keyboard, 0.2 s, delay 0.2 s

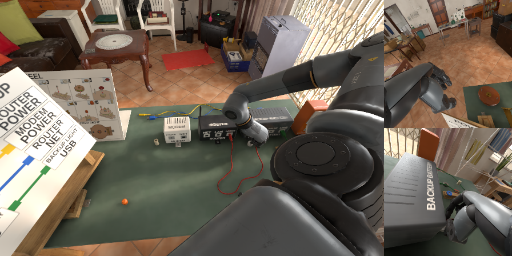R 263 579 415, 9 98 15, 89 -1 -46, 0, tips 15 37 107, 24 50 110, 6 44 69, -13 41 61. L -563 116 28, -4 96 29, 91 -9 41, 30, tips 17 -23 123, 26 -70 124, 6 -70 124, -15 -70 121. Base. Head -35 50. Camera 613, 0 77 64, 100 0 0

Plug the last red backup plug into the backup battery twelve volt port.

R> thumb 0 -4 3 index 0 5 3
